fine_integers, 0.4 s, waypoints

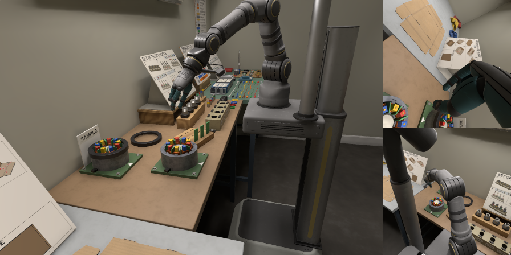R 346 465 1058, 31 1 -95, 23 97 8, 13, tips 13 21 104, 13 57 105, 6 36 61. Base. Camera 76 1114 1274, 30 -87 -38, -95 -31 -5
34605,46535,105762,3493,28061,650,1254,1287,2134,10425,1255,5717,10514,567,3580,6089,0,0,0

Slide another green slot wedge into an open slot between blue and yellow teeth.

37224,41746,106005,-4394,28225,1917,1281,1289,2059,10423,1302,5645,10512,468,3697,6217,-1,-7,0
